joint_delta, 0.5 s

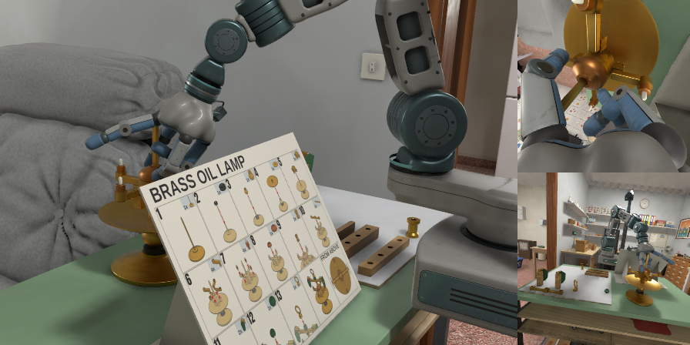R joints 5 -41 11 113 0 31 -104, 593 254 184, 34 25 -90, -75 66 -10, 63, tips 0 -85 158, -23 0 99, 0 -3 147, -124 0 137. Torso joints 589. Base. Camera -136 1074 498, 52 -81 -26, -84 -55 4

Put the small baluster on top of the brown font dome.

R531456335583507582507499t500500500i500500500m500500500r499500498 B500500500
